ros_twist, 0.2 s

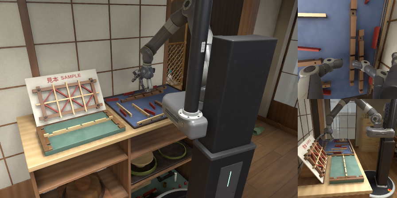R 651 61 883, 15 2 -99, 98 14 15, 20, tips 0 -23 158, 30 125 157, 0 21 160, -30 125 156. Base. Camera -650 575 1432, 84 -36 -41, -38 -93 3

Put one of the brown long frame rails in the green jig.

twist: {linear: {x: 0.116, y: -0.008, z: -0.100}, angular: {x: 0.02, y: -0.08, z: 0.25}}
gripper: {position: 0.021}
thumb: {thumb_x: 0.000, thumb_y: 0.000, thumb_z: 0.000}
index: {index_x: 0.000, index_y: 0.000, index_z: 0.000}
middle: {middle_x: 0.000, middle_y: 0.000, middle_z: 0.000}
ring: {ring_x: 0.000, ring_y: 0.000, ring_z: 0.000}
cmd_vel: {linear: {x: 0.000, y: 0.000}, angular: {z: 0.00}}
